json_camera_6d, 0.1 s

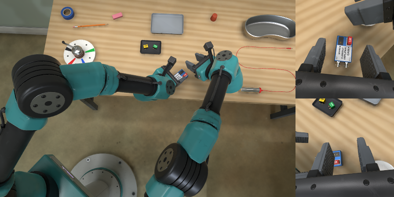R 192 -155 893, -51 -45 73, 77 -62 15, 43. L 117 -102 898, 64 -37 67, 63 75 -19, 64. Camera 946, 0 -24 -97
{"right": {"position": [0.192, -0.155, 0.893], "rotation": [-0.385, -0.638, -0.667, 0.769, -0.621, 0.152], "gripper": 0.043}, "left": {"position": [0.117, -0.102, 0.898], "rotation": [0.434, -0.550, -0.714, 0.634, 0.749, -0.192], "gripper": 0.064}}

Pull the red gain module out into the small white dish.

{"right": {"position": [0.182, -0.139, 0.906], "rotation": [-0.384, -0.638, -0.667, 0.769, -0.621, 0.151], "gripper": 0.028}, "left": {"position": [0.119, -0.094, 0.918], "rotation": [0.431, -0.553, -0.713, 0.640, 0.744, -0.190], "gripper": 0.064}}
